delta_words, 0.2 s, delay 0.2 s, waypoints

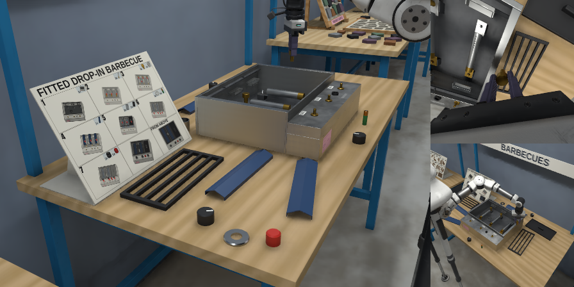R 282 359 1588, 0 100 0, -11 0 99, 24. Base. Camera 543, -1 42 91, 100 2 0

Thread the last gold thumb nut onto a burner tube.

R left 48 up 8 near 21 ccw 21 close 23 B500500500
